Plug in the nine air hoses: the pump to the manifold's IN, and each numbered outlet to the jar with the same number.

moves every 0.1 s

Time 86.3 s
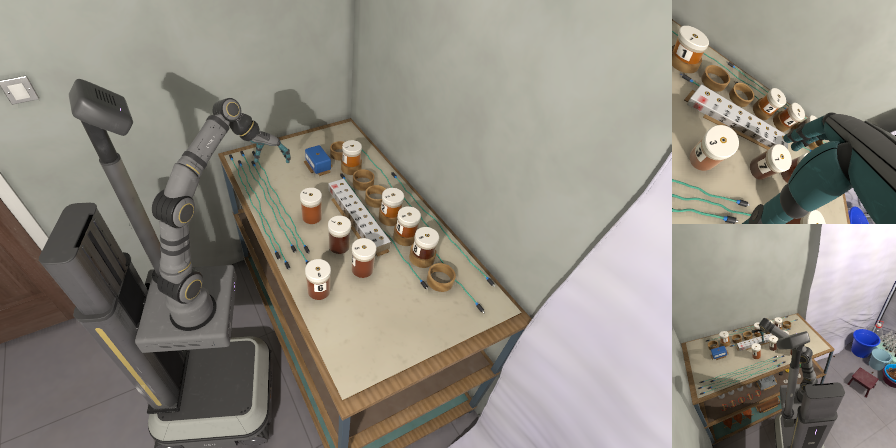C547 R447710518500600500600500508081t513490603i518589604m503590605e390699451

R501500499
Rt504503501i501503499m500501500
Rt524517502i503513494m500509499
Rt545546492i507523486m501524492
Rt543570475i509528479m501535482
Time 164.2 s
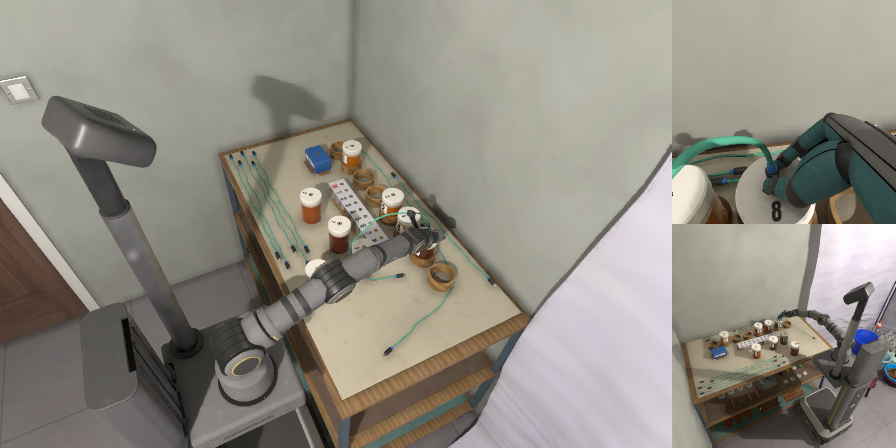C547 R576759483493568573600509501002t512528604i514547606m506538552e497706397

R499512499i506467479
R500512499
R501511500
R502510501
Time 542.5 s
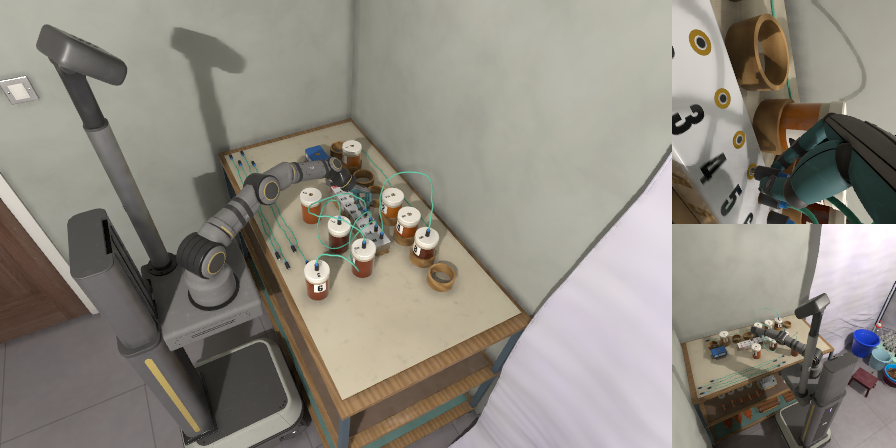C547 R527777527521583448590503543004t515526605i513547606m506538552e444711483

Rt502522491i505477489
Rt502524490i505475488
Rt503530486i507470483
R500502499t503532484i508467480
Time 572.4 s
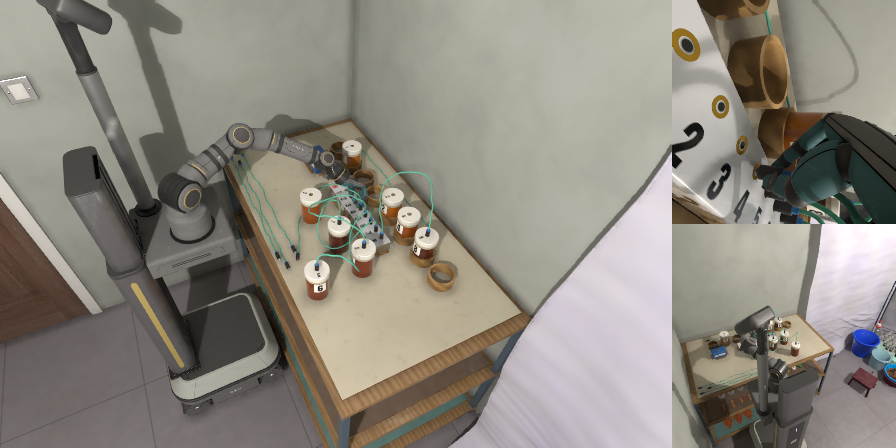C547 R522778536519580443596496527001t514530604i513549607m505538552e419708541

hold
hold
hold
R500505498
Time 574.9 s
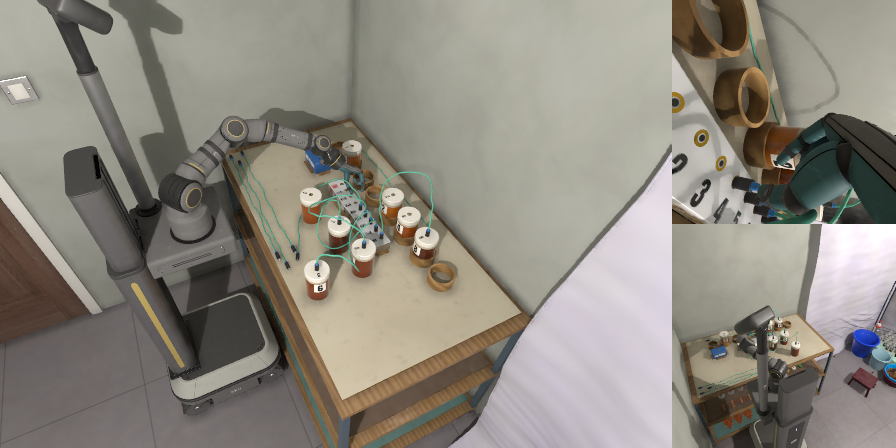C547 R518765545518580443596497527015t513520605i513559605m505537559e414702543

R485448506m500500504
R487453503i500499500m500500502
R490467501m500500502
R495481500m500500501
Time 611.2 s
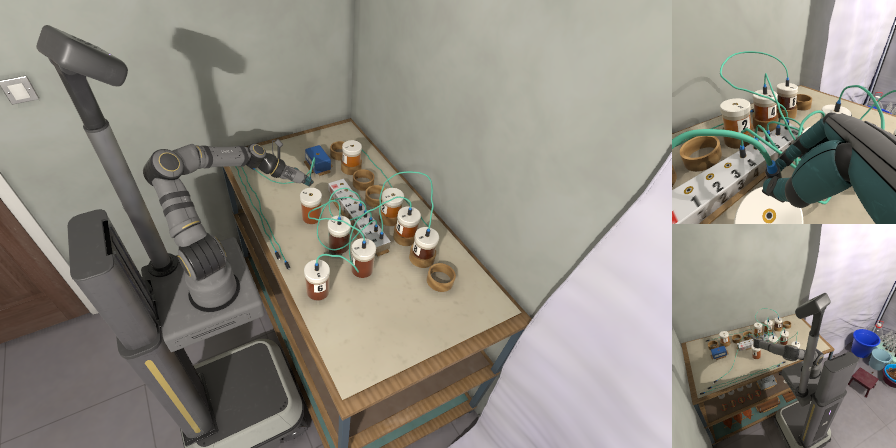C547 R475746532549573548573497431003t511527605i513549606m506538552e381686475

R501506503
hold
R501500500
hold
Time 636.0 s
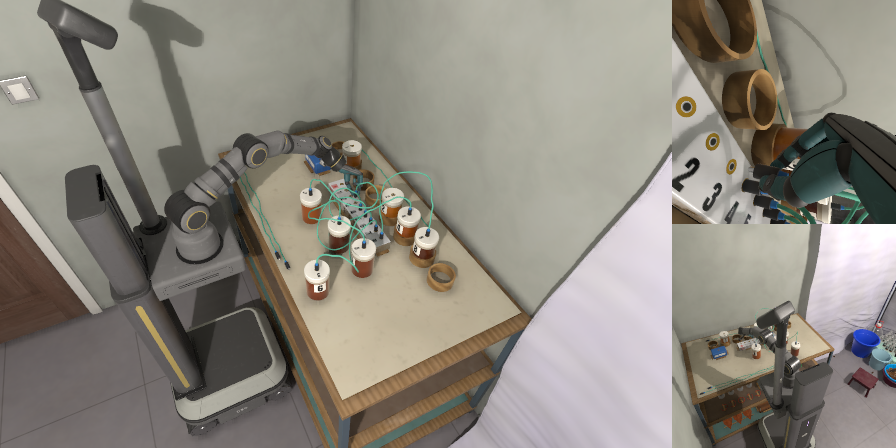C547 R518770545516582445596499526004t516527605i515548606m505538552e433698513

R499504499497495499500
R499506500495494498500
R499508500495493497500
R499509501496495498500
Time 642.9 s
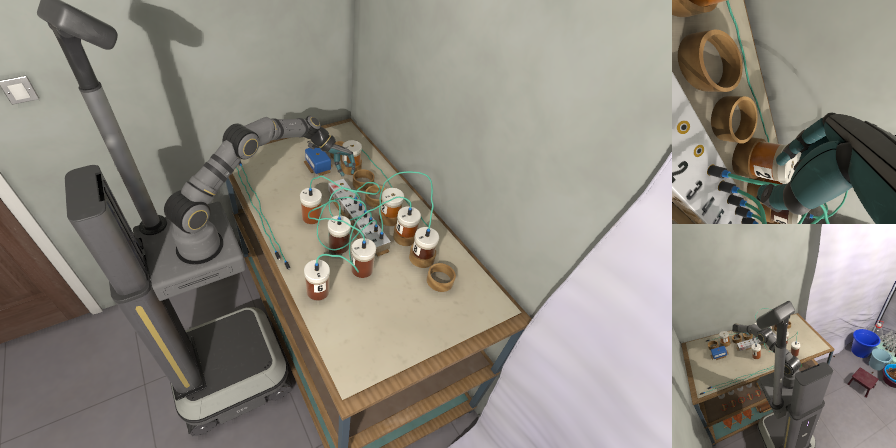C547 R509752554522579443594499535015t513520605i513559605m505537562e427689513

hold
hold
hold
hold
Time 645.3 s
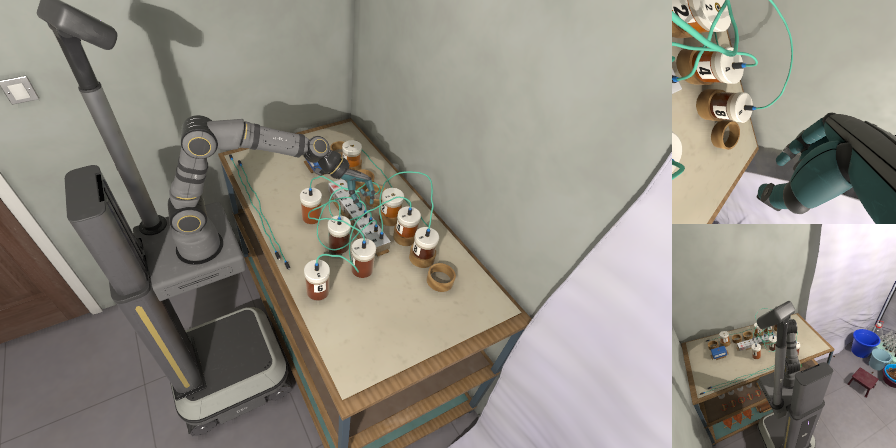C547 R521718476527576441592497539014t513521605i513558605m505537562e411660476

hold
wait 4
R501500501
hold
hold
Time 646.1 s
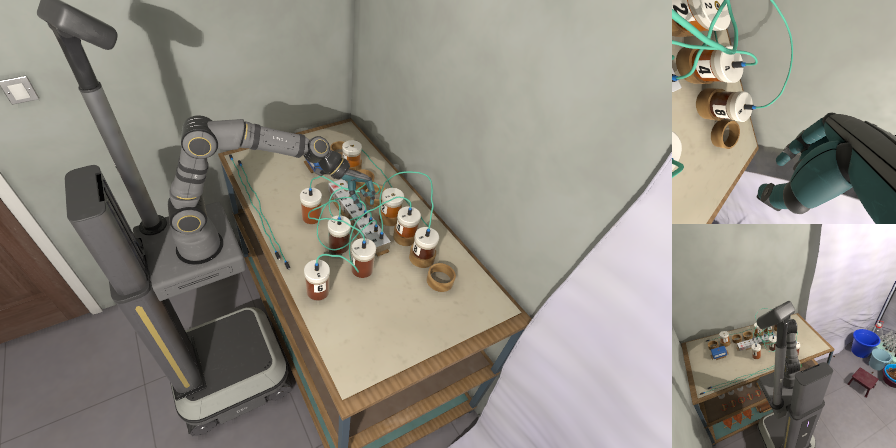C547 R521718476527576441592497539014t513521605i513558605m505537562e411660476

hold
hold
B500505500
B500515500
B500526500
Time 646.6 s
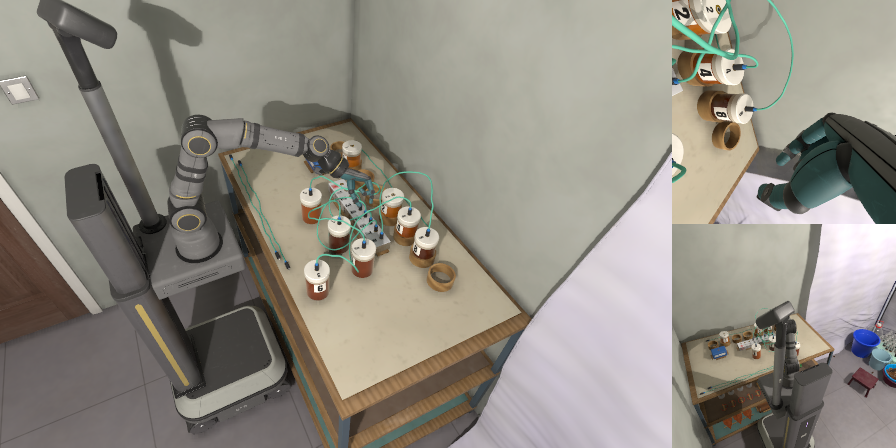C547 R520718479527577441592497539014t513521605i513558605m505537562e410660478

B500537500
R499500502 B500547500
B500556500
B500562500
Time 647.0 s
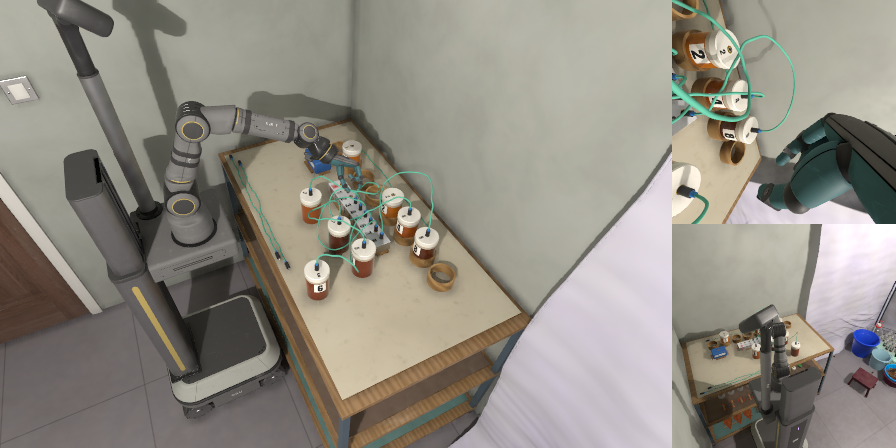C547 R511718497527576441592497539014t513521605i513558605m505537562e403660494

B500568500
B500572500
B500574500
B499574500
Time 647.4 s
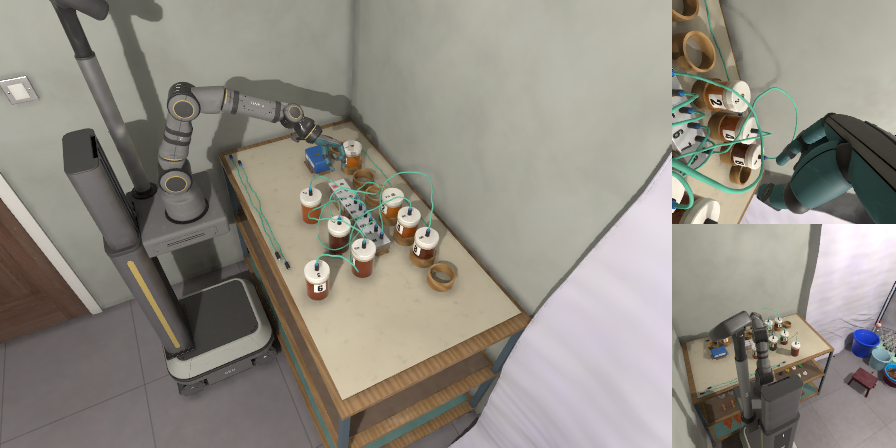C547 R499718523527576441592497539014t513521605i513558605m505537562e391660519

B499573501
B500570501
B500565500
B500558500
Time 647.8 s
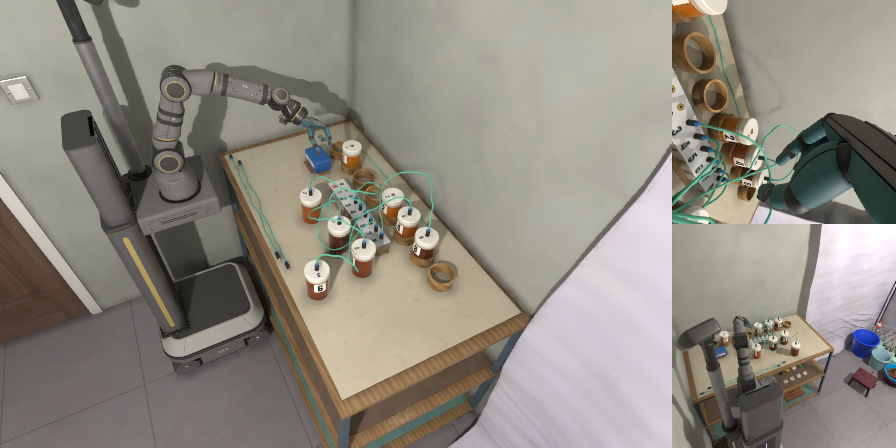C547 R487718547527576441592497539014t513521605i513558605m505537562e379660544

B500550500
B500540500
B500530500
B500519500
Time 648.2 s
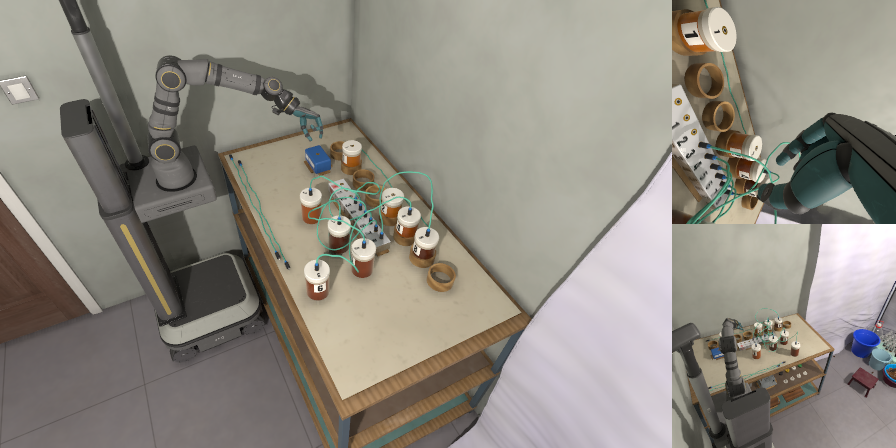C547 R480718561527576441592497539014t513521605i513558605m505537562e371660559

hold
hold
hold
hold
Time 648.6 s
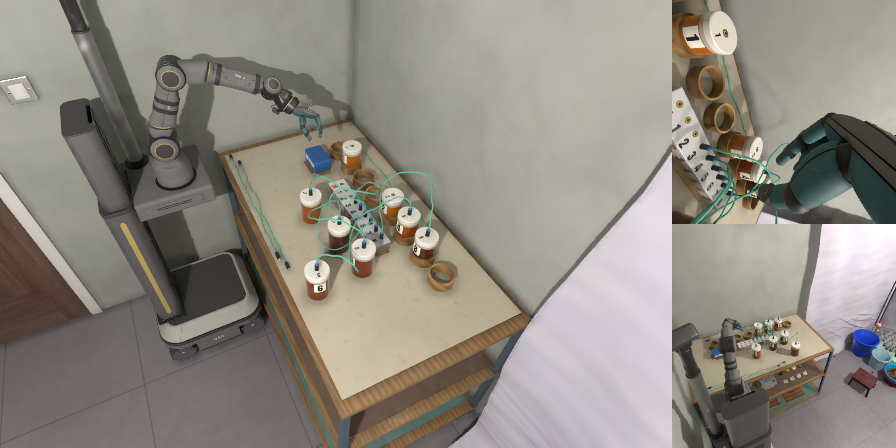C547 R480718561527576441592497539014t513521605i513558605m505537562e370660561

hold
hold
hold
R501501488
R503502475500499499500
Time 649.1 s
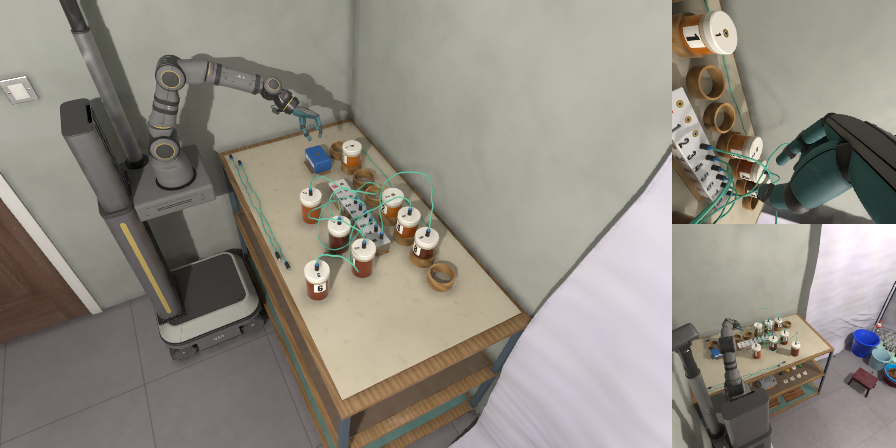C547 R480719560527576441592497539014t513521605i513558605m505537562e370660561

R504504457499499499500
R505504446
R503505439499499499500
R501506437
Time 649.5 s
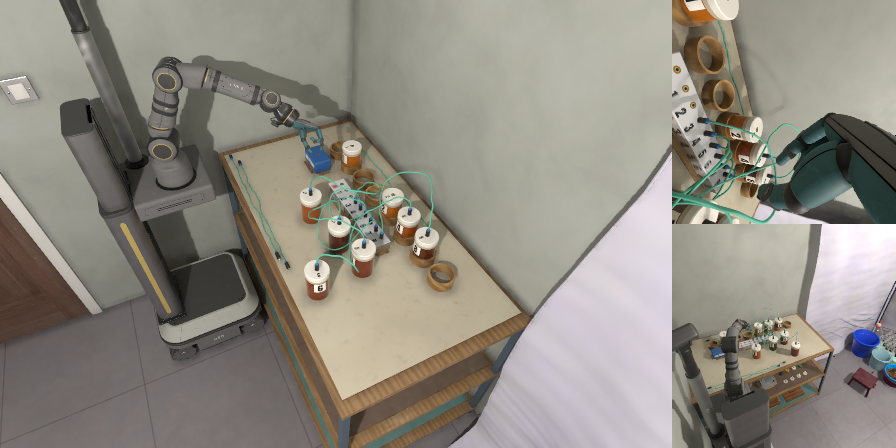C547 R481720542529575441592497540014t513521605i513558605m505537562e370660558

R497507437499499499500
R494508438499499499500
R491512440499499499500
R488518442499499499500
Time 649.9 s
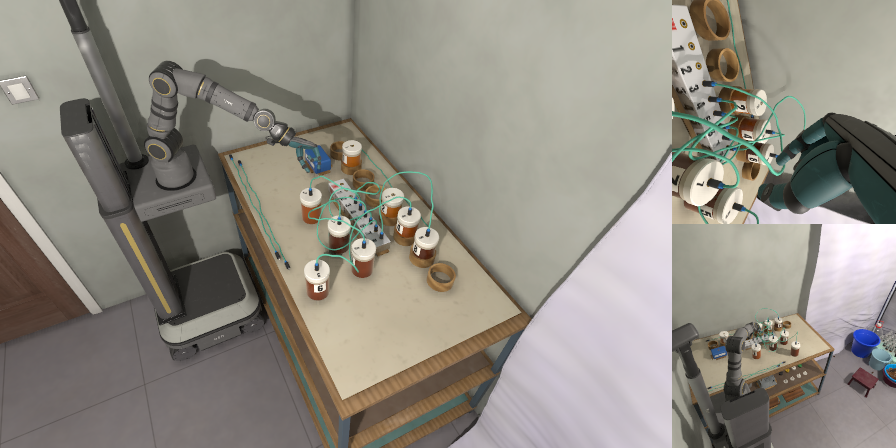C547 R479724520530575441591496541014t513521605i513558605m505537562e370660551

R486524445499499499500
R483530447499499499500
R481533449499499499500
R479536451
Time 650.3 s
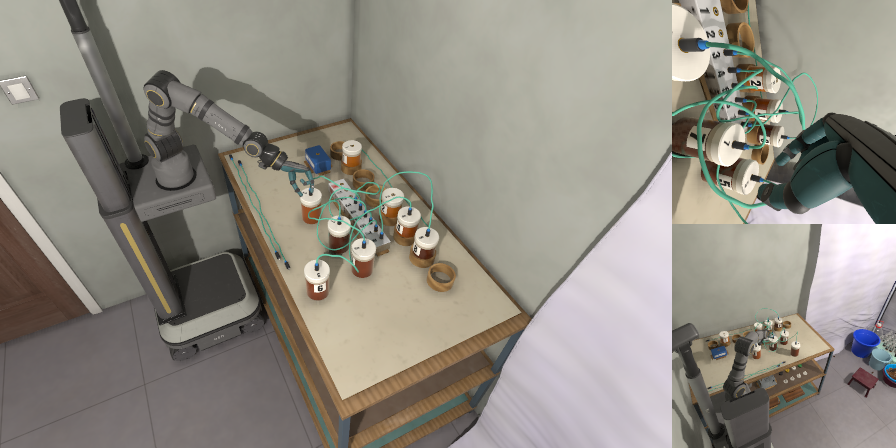C547 R474734502532573440590495542014t513521605i513558605m505537562e370662539

R478537454499499499500
R477539458
R477543462500499499500
R479548468500499499500
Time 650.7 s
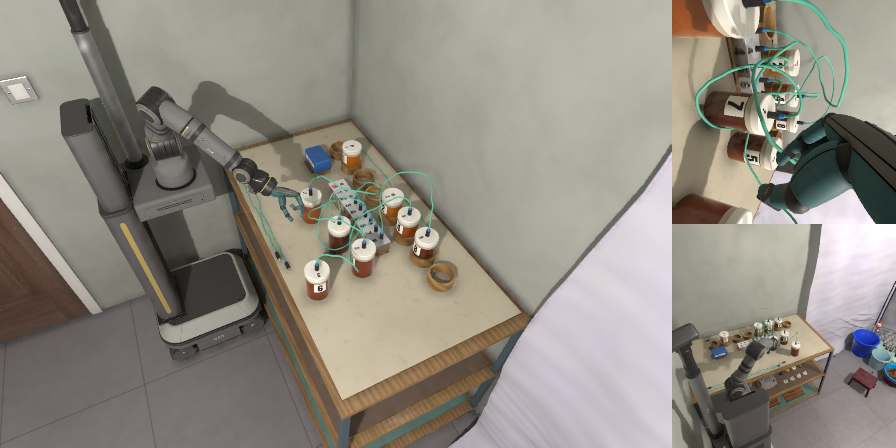C547 R466748488533573440590495543014t513521605i513558605m505537562e367667525

R481553474
R484555479
R485557483499500500500
R487557485
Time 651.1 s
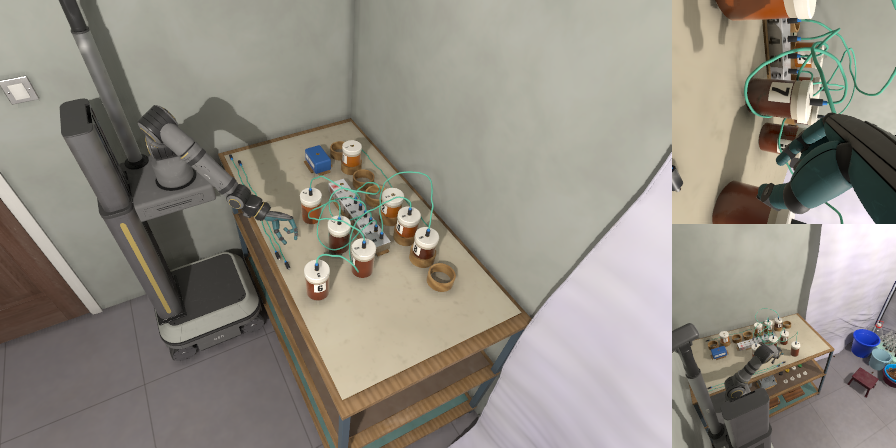C547 R460767480534572440590494544014t513521605i513558605m505537562e369675514

R489552488
R491545490
R493534493
R495524496500500499500
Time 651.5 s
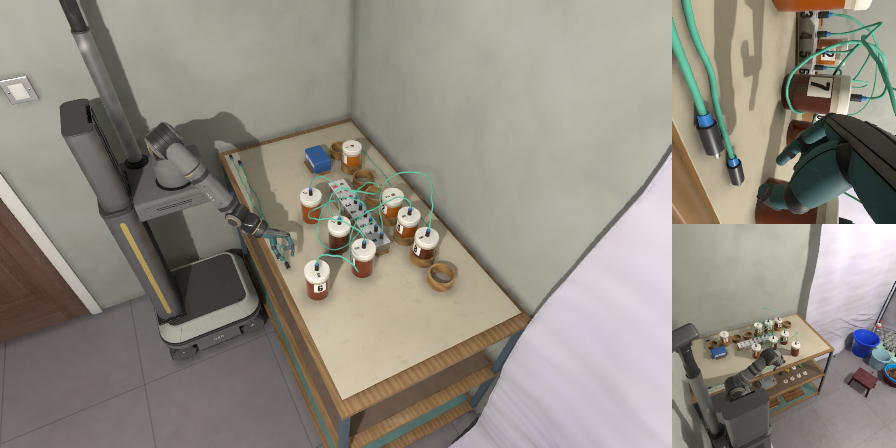C547 R457782476534572440590494544014t513521605i513558605m505537562e373685507

R498513498
hold
hold
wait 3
R499507500499501501500
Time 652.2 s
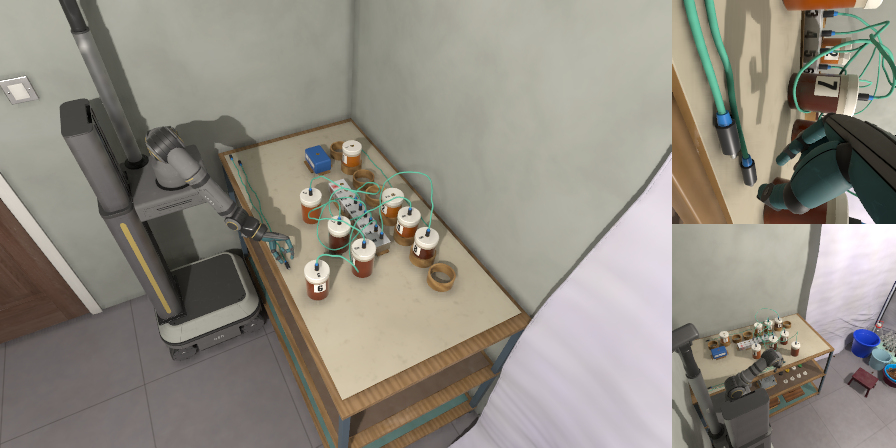C547 R457784476535572440590493544014t513521605i513558605m505537562e374687505

R499514500499502501500
R499517501
R500514501500502500500
R500511501500501500500
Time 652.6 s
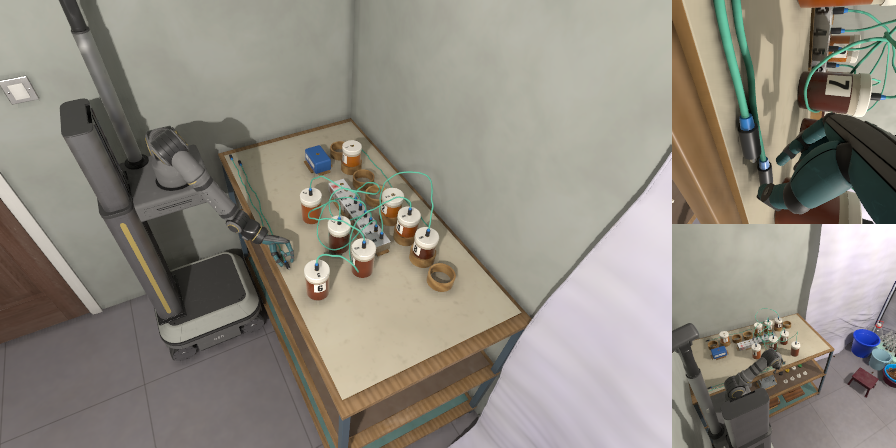C547 R456789476533572439591494542014t513521605i513558605m505537562e376690505

R500508501
R500505501
hold
hold
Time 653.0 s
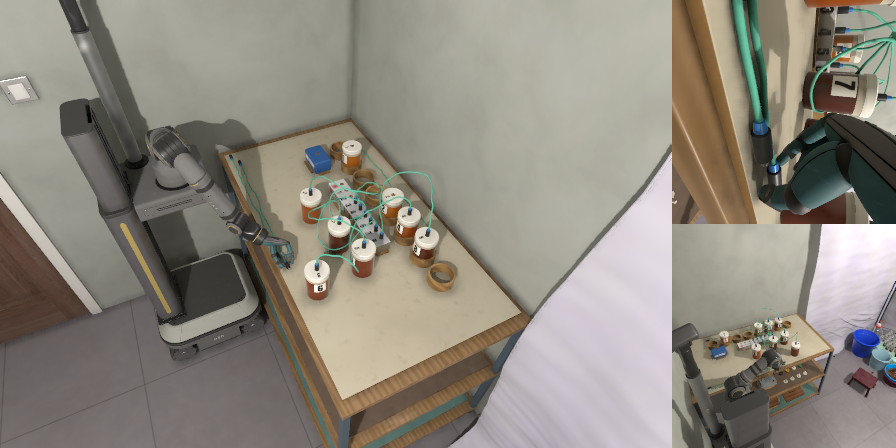C547 R456791476533572438591494542014t511521604i513558605m505537562e377691504

Rt501503500i500497500
Rt501505500i500495500
Ri500495500
Rt502505500i501495500
R501501500t502506500i500495500
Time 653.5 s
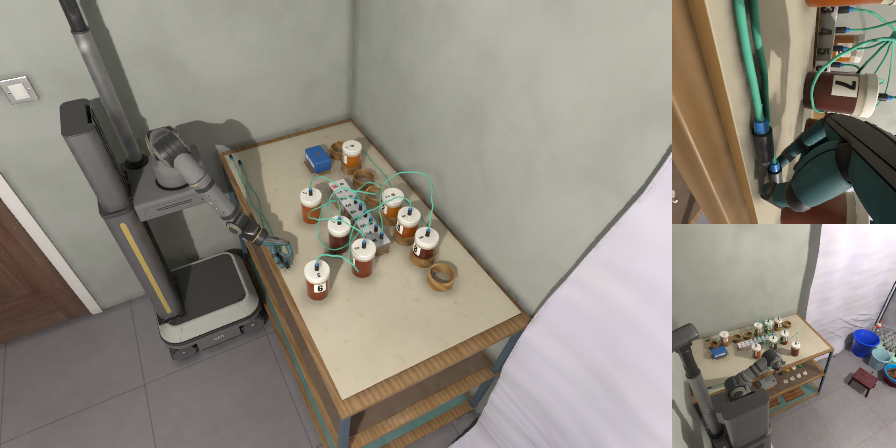C547 R456791476533572438591495542009t511524605i513553605m505537562e377691504

Rt502506500i500495500
Rt502507500i500495500
Rt502507500i501494500
Rt503508498i501494498
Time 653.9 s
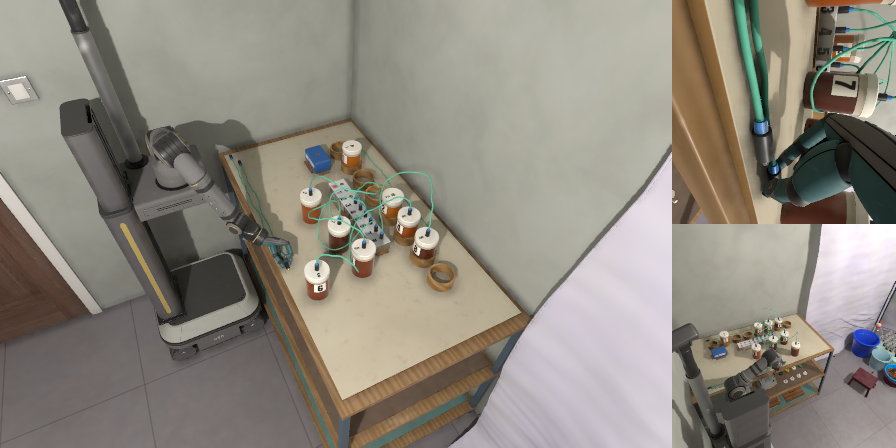C547 R456791476533571438591494542004t510526606i513550606m505537562e377691504

Rt504517494i503485494m500500498
Rt505525489i505477488m500500497
Rt505526488i505475487
Rt504526488i505473486m500500497
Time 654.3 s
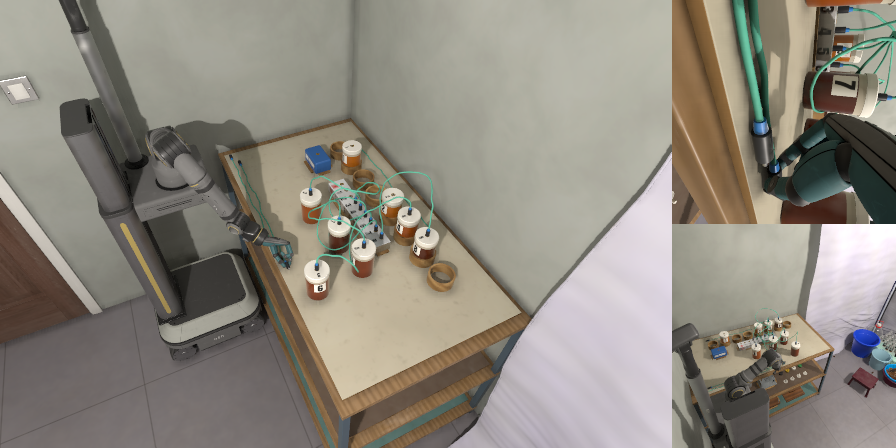C547 R456791476533571438591494542001t511529605i513549606m505537560e377691504

Ri505474487m500500497
hold
Rm500500497
hold
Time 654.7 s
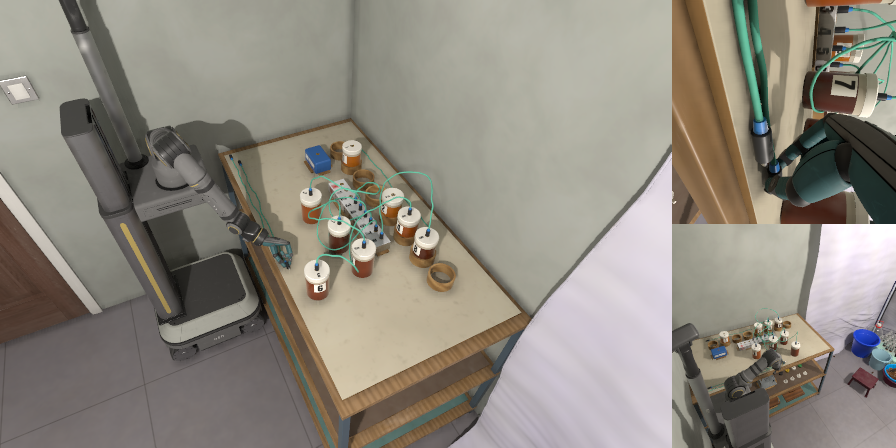C547 R456791476533571438591494542001t510529604i513549606m505537557e377691504

hold
R500502500m500500498
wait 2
R500497500m500501498
R500490501
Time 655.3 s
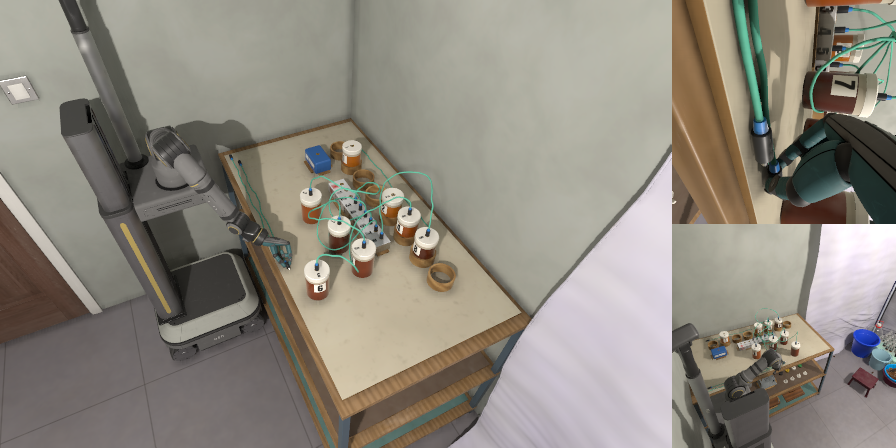C547 R456791476533571438591494542001t510529604i514549606m505537554e377691504

R501477501501501500500
R503463502501502500500t505519493i503480491
R506449503503504500500t505512496i502487495
R509440506504506500500i502486495
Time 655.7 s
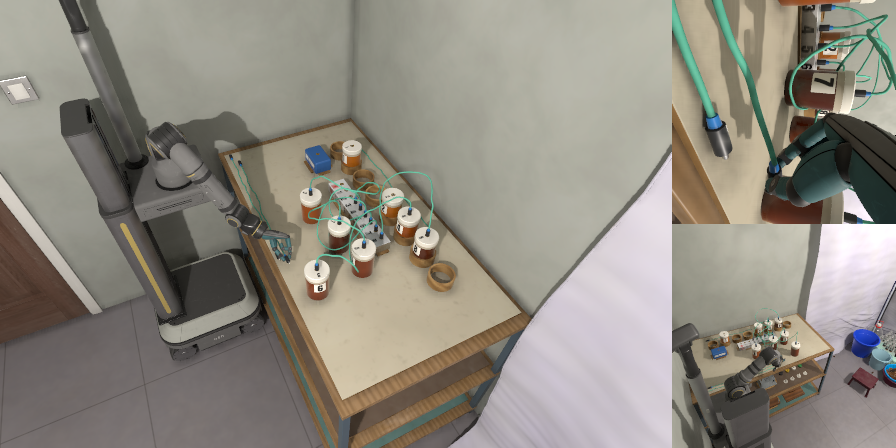C547 R457781477532572439592494540002t510529604i515549606m505538553e375683508

R512435508506508500500i501486495
R514435511508510500500t503513496
R517435513509512500500
R517436515510513499500
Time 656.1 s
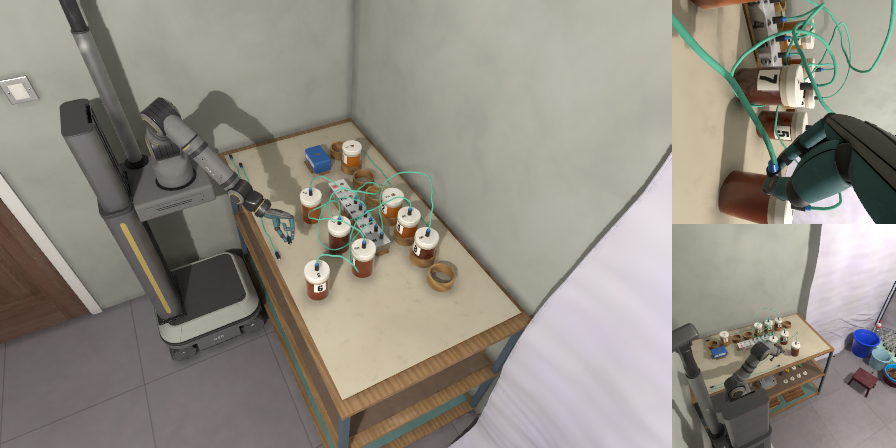C547 R461758480525578442595491529003t512528605i514549606m505538553e371671520

R518437519510514498500
R517440523511515498500
R518445528512517497500
R518451531513518496500
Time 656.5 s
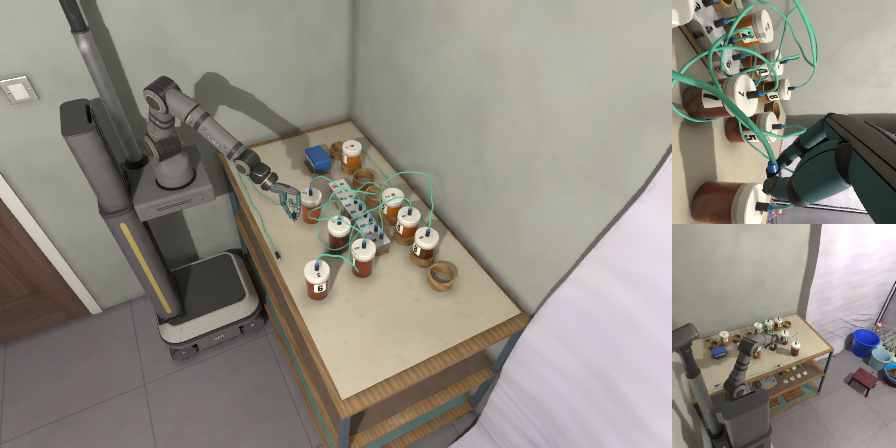C547 R466738487517584449599486510003t511528605i513549606m505538553e371663537

R519458533513518494500
R519462534513518493500
R521466534512518493500
R523469534511518492500
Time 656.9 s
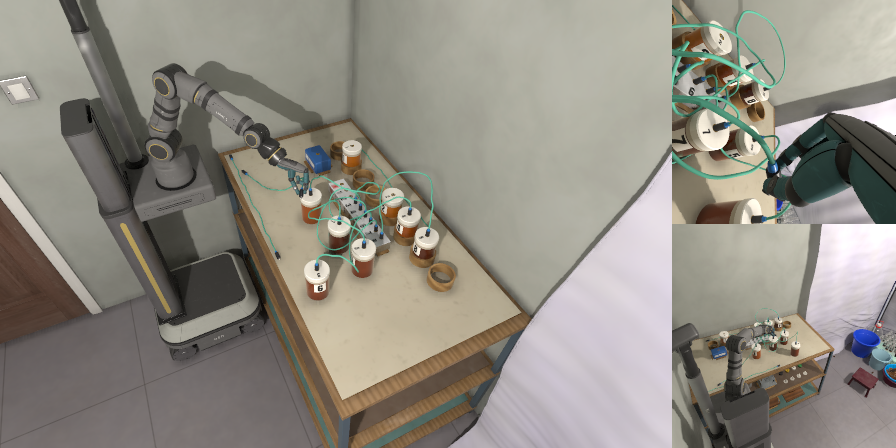C547 R472724499514591460597479486003t511528605i513549606m505538553e373661551

R527471534511518492500
R529473535511518490500
R531476535510518490500
R530480536510518489500
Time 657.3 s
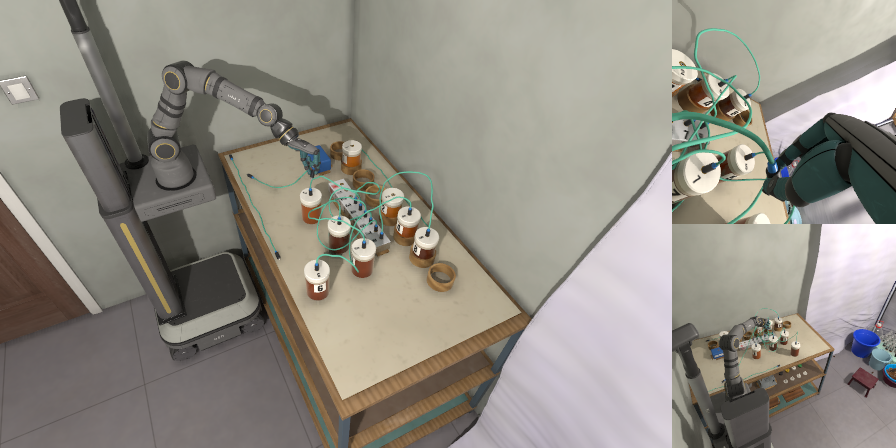C547 R482715511516594469588473462003t511528605i513549606m505538553e378663561

R528486536510517490500
R525492536512517491500t502515495i502485494
R520499533514515492500t503518494i503483493
R515505530517514493500t503520493i504481492
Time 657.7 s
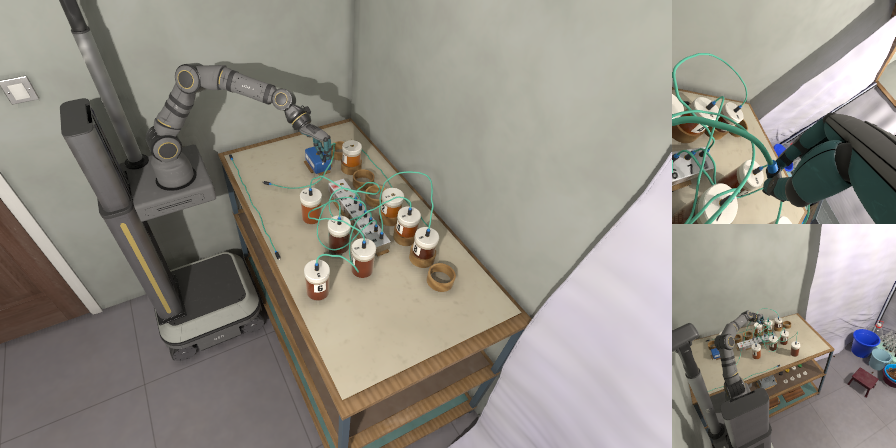C547 R491711524521595479575470441003t511528605i513549606m505538553e384668568

R512508526518514494500t504522491i504478490
R511510525518513494500t504520492i504480491
R513512524517513493500t503513496i502487495
R514514524516513492500t503515496i502486495
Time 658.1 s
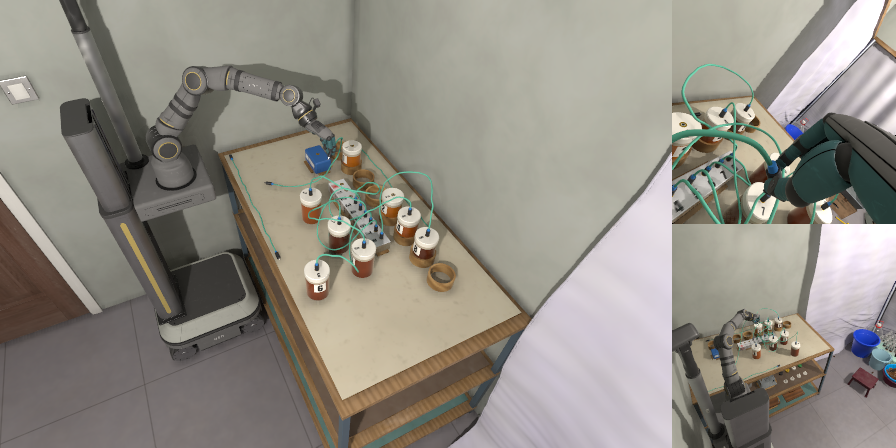C547 R495714534526596495562479425003t511528605i513548606m505538553e388672571

R515517523516514491500t503514496i502487495
R515520523516514491500
R516523521515514490500t504516495i503484494
R516525520514515489500t504519493i503482492
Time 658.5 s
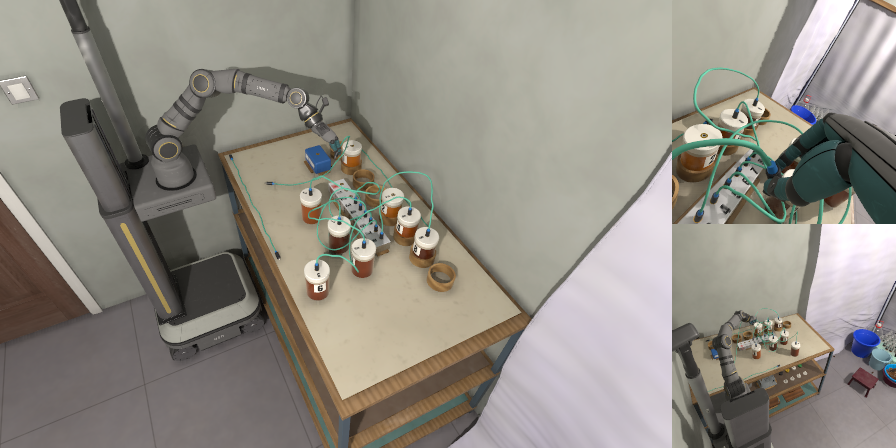C547 R501721542537593508547489412003t511528605i513548606m505538553e392677575

R516527518513515488500t503514496i502487495
R516528518513515488500t503515495i500486494
R516529516512515487500t505513496i496488495
R517531515511515487500t507514496
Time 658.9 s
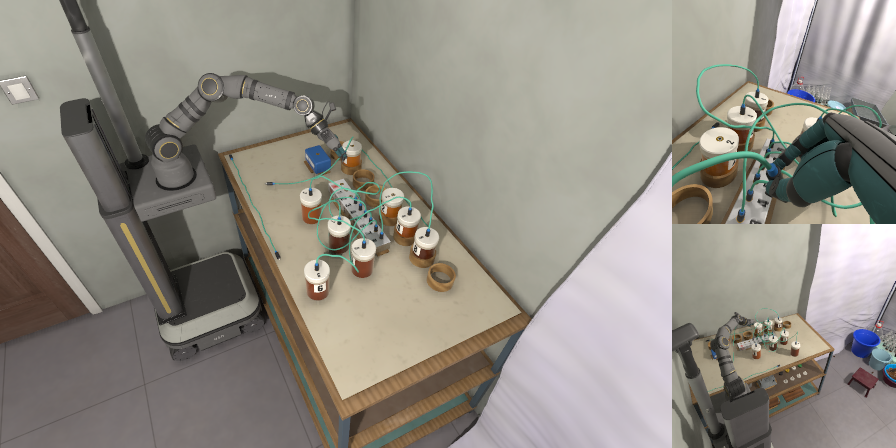C547 R507730549551585514529498404003t508528605i513548605m505538553e396684579

R516540514510515487500i502488496
R514550511509513488500
R510560508507510491500t505516495i502486495
R506562505504506494500t504514496i503487495
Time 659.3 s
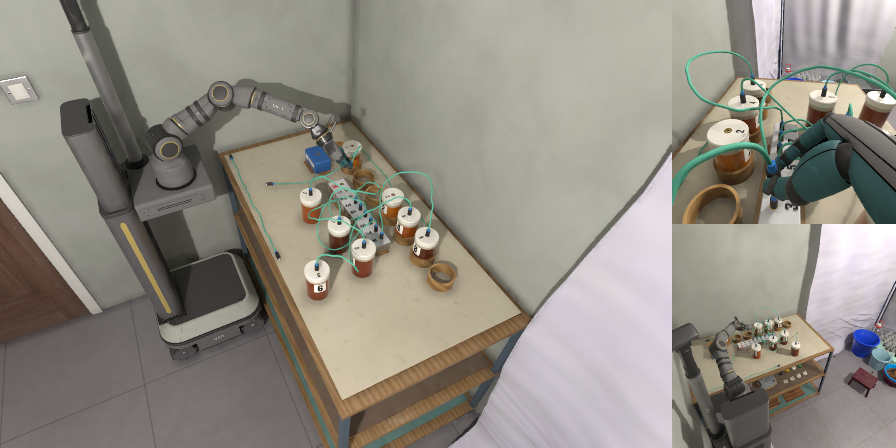C547 R512746553565575513513506401003t512528605i513549606m505538553e400695585

R503558502502504497500i502487495
R501550500t503514496
R500538499
R499527499
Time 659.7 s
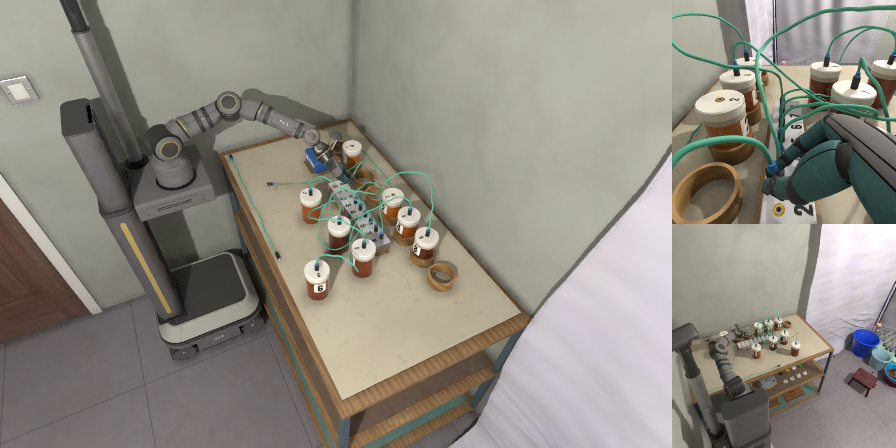C547 R513765554567573512510507401003t512527605i513548606m505538553e403707587

R500514500
R500506500
hold
hold
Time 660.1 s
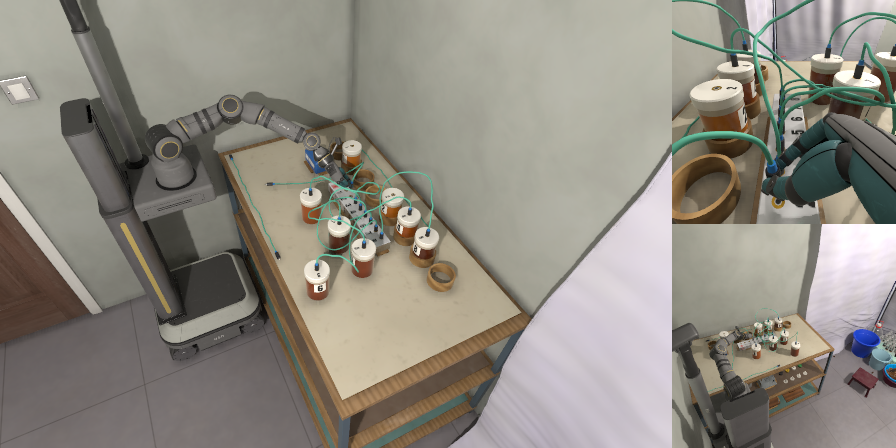C547 R513768554567573512510508401003t512527605i513548606m505538553e404709587

hold
hold
Rt501514495
R499499499
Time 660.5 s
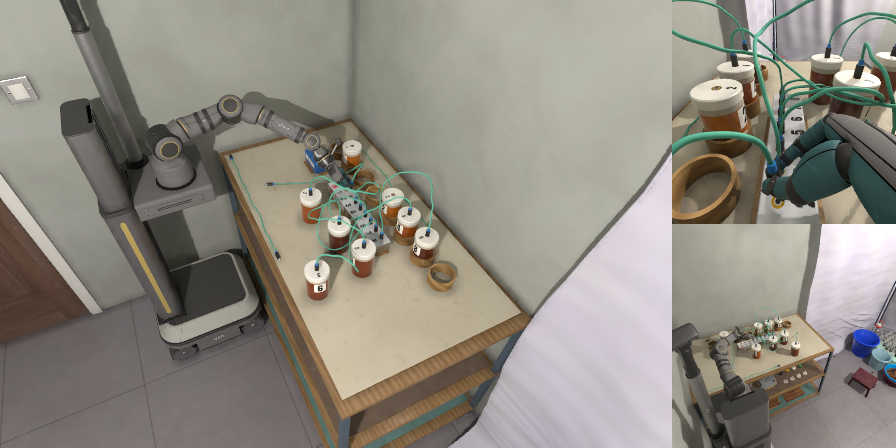C547 R513768554567573512510507401003t511528605i513549606m505538553e404709587

hold
hold
hold
hold
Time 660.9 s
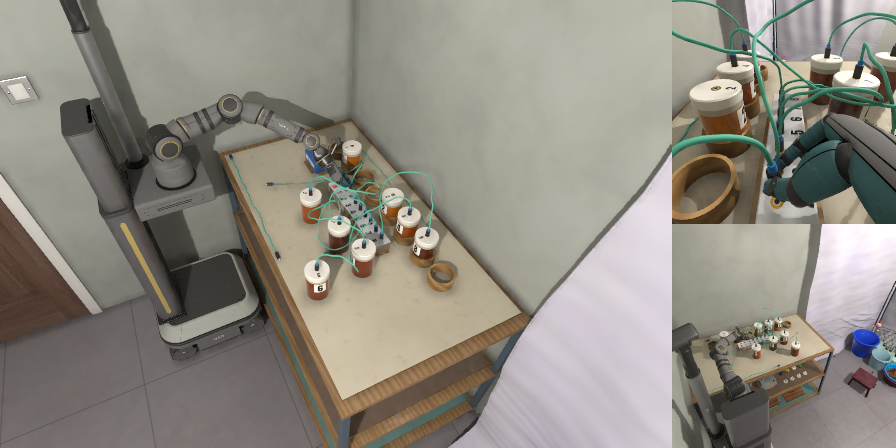C547 R513768554567573512510507401003t511528605i513549606m505538553e404709588

hold
hold
hold
R500502499501500498500
R500506499501500496500
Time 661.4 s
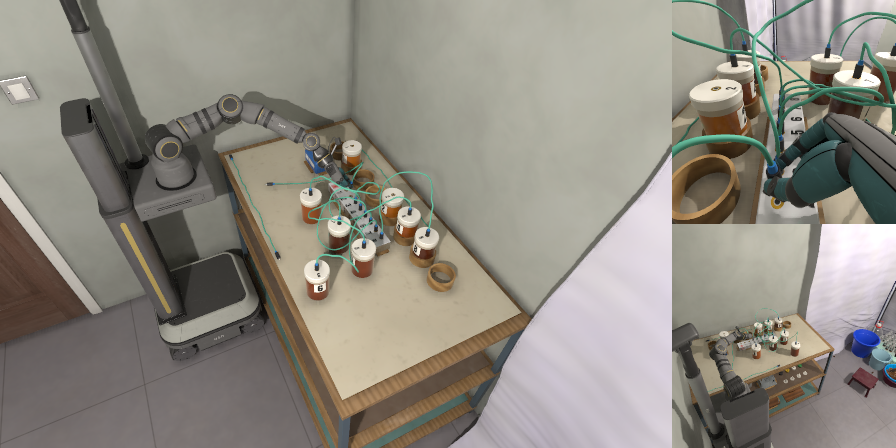C547 R513768554568572513510508401003t511528605i513549606m505538553e404709588

R500510499501501493500
R500513498501501491500
R500513499502501490500
R499513498502500492500
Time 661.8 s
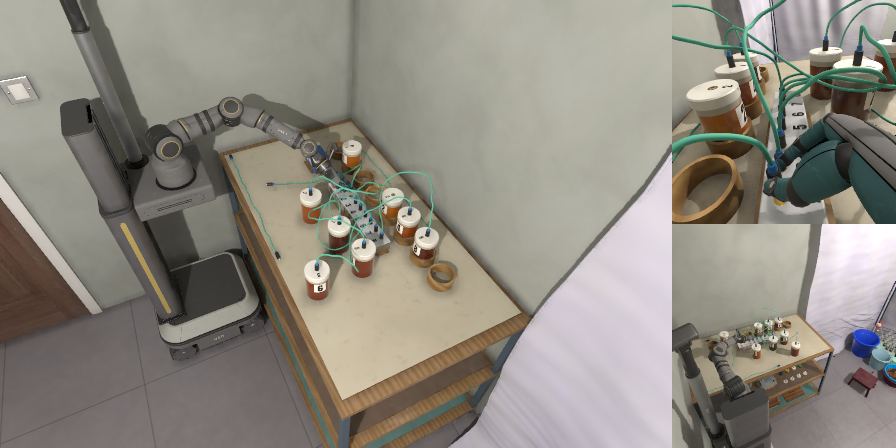C547 R513773553575565513510509401003t511528605i513549606m505538553e403713590

R499511499501500494500
R499510499
R500509500
R500507500
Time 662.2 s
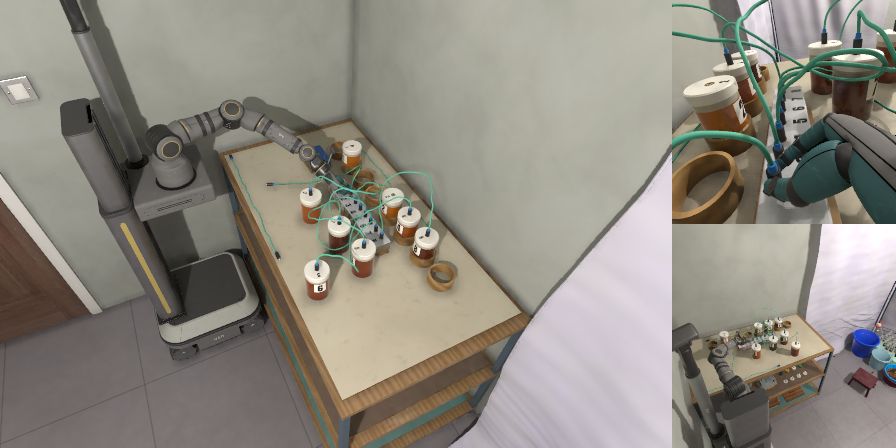C547 R513776553578562514510509401003t511528605i513549606m505538553e402717592

R500505499
R500504499
R500503499
R500504500t504515495i503486494
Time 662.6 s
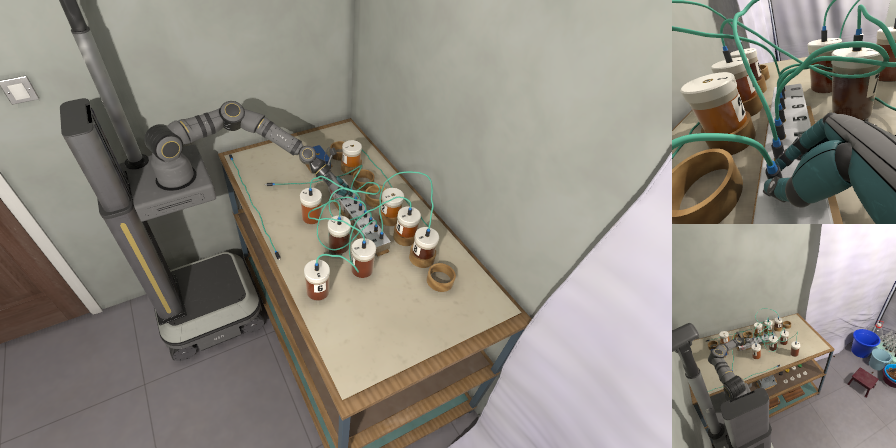C547 R513777553578561514510509401003t510528605i513548606m505538553e402718592

Rt504518494i503483493
Rt504520493i503481492
Rt504523491i503479490
Rt504525490i504477489
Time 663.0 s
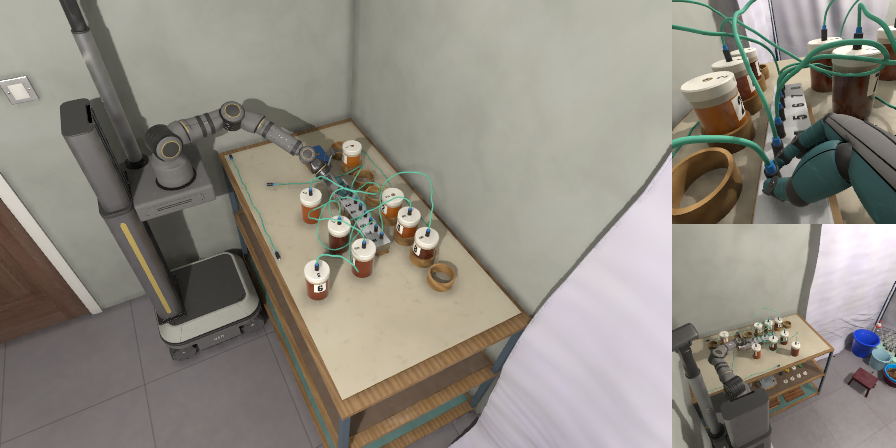C547 R513778553578561514510509401003t511528605i515548605m505538553e402719592

Rt505527488i503475487
hold
hold
hold
